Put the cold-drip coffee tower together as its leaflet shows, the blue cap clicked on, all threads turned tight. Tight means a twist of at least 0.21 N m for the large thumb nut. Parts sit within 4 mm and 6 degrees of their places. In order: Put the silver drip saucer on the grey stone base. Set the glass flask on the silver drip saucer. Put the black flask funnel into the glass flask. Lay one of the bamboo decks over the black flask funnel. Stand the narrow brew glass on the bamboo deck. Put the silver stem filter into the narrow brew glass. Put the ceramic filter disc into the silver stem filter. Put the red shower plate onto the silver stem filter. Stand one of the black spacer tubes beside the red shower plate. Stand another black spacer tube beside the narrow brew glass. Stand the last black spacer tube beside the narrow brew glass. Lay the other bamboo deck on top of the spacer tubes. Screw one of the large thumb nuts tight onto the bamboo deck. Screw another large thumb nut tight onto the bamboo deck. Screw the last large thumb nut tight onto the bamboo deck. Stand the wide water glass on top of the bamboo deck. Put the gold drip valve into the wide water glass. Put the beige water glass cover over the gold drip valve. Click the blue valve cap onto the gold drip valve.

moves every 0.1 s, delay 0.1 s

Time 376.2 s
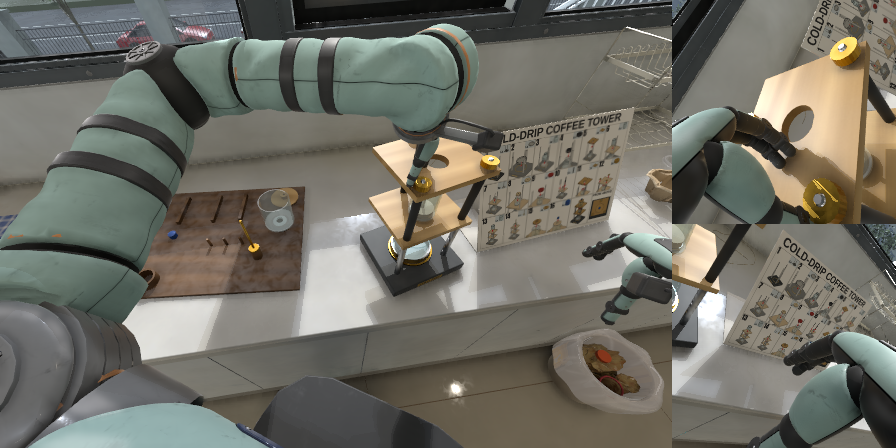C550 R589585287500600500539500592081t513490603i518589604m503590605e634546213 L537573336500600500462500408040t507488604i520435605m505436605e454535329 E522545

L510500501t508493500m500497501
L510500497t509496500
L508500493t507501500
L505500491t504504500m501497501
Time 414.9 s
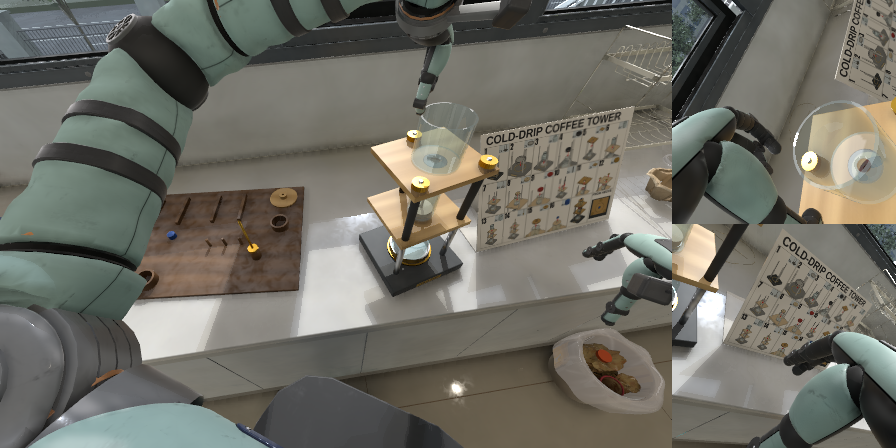C551 R588586287499600500539500592081t513490603i518589604m503590605e633545213 L535549345499600499458498409037t513496598i513429595m505463563e454528328 E522545

L449516500500508499500t500490496i501509499e447525499
L449516500500507500500t501490499i501505500
L450517500500507500500t501491500i500505500
L450518500500508500500t501496500i500501500
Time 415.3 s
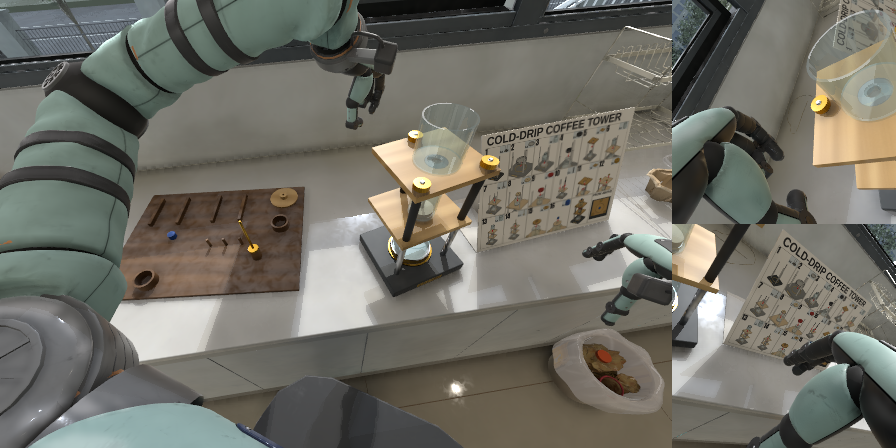C551 R589586287499600500539500592081t513490603i518589604m503590605e633546213 L511557345500600501446501416018t514482590i514440591m505463563e431537327 E522545

L450520500500508500500t500501499i501505498m500500498
L451523500500507500500t499505500i500502500m500500499
L453525499501507499500t500499500i500502500e453516467
L454526499501507499500m500500501e455508461
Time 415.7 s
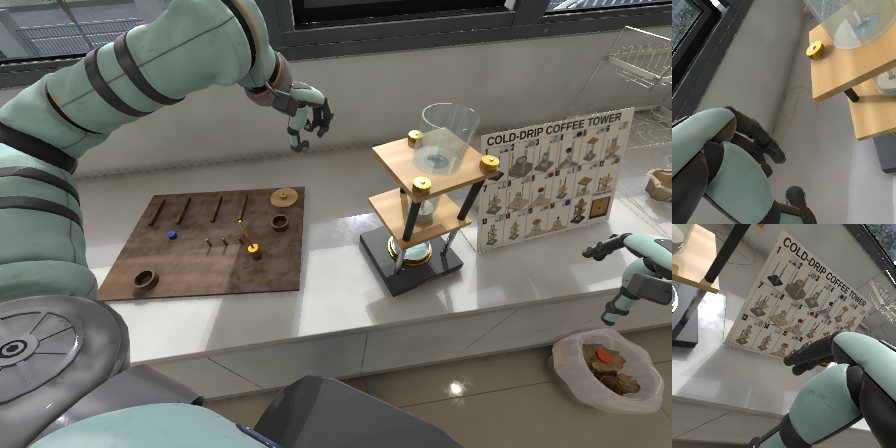C551 R589585287499600500539500592081t513490603i518589604m503590605e633546213 L490567346502600502437502422016t514482590i514444591m505463561e407545317 E522545

L455529499500507500500t501496500e459498458
L457530498500506500500t500496499i501505499m501500500e465486455
L459532498500505499500t501490496i502511495m500500498
L461535498500506499500t500499500i500501500m500500501e491444459
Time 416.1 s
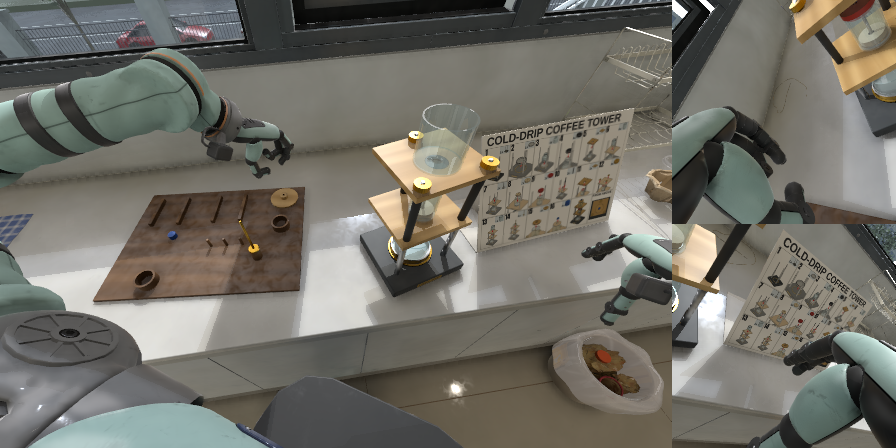C550 R589586287500600500539500592081t513490603i518589604m503590605e634546213 L471580346504600503430504429010t514477590i515446591m505463562e388544298 E522545

L463537498500507500500i499496502m500500501e508434471
L465536498501506500500e511458485
L465534500501504499500
L467532500501504499500
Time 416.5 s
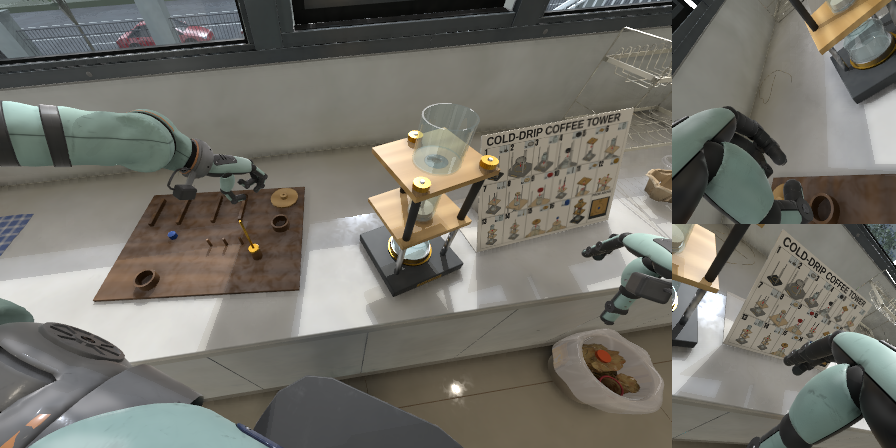C550 R589586288500600500539500592081t513490603i518589604m503590605e633546214 L454597347504600503423505436010t514476590i514445592m505463562e388522286 E522545

L475524499501503500500
L484515498501502500500
L492506497
L498500498
